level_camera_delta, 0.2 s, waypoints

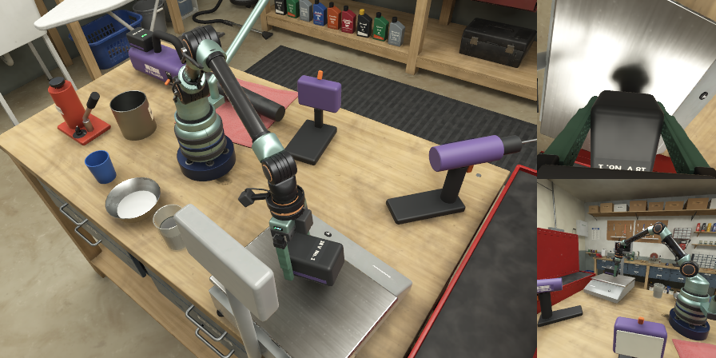R -10 719 464, 8 99 -14, 46 9 88, 72. Camera 873, -7 72 69, 100 10 0

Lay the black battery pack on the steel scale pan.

R474511480513505507490
